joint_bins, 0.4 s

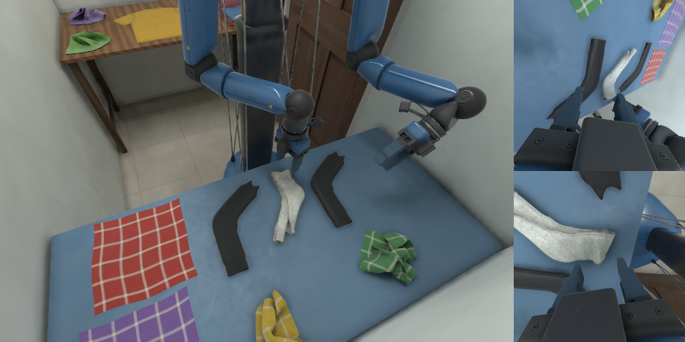R joints -33 -16 113 0 -97 107, 292 -76 824, 0 0 -100, -96 -28 0, 55. L joints 9 5 98 44 -108 0, 452 128 913, -4 -67 -74, -4 -74 67, 51. Torso joints 739. Base. Camera 718 -380 1444, -55 25 -79, 39 92 2

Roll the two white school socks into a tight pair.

133 127 141 129 116 92 158 128 128 128 128 128 128 138 128 128 128 128
